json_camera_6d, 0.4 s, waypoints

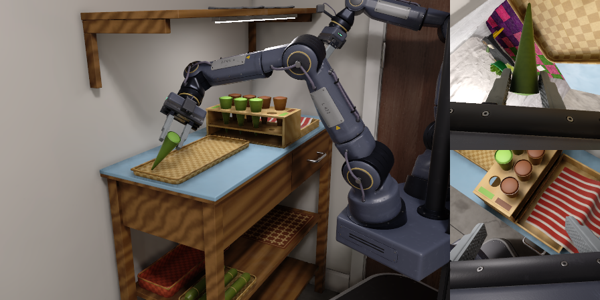R 298 -296 1434, -56 80 18, -11 -30 95, 110. L -138 -24 1111, -29 82 -49, 85 46 27, 38. Base. Camera 412, -2 -95 -30
{"right": {"position": [0.298, -0.296, 1.434], "rotation": [-0.817, -0.514, -0.260, -0.114, -0.297, 0.948], "gripper": 0.110}, "left": {"position": [-0.138, -0.024, 1.111], "rotation": [-0.449, 0.338, 0.827, 0.847, 0.457, 0.273], "gripper": 0.038}, "base": [0.000, 0.000, 0.000]}

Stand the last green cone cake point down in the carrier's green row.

{"right": {"position": [0.297, -0.296, 1.434], "rotation": [-0.817, -0.515, -0.260, -0.114, -0.297, 0.948], "gripper": 0.110}, "left": {"position": [-0.115, -0.082, 1.115], "rotation": [-0.089, 0.505, 0.859, 0.840, 0.501, -0.207], "gripper": 0.037}, "base": [0.000, 0.000, 0.000]}
